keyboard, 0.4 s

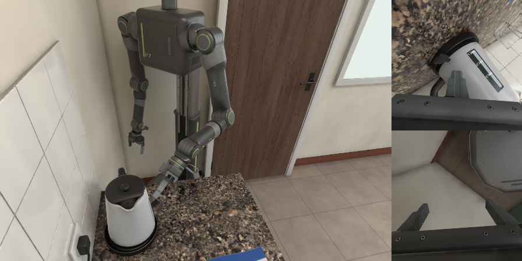R -391 1088 1331, -13 99 -4, 81 9 -58, 110. L -120 689 579, -54 53 -65, 23 -65 -73, 0. Camera 1688, 2 57 82, 100 -4 0

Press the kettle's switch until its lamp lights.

L> a3 f17 w5 q2
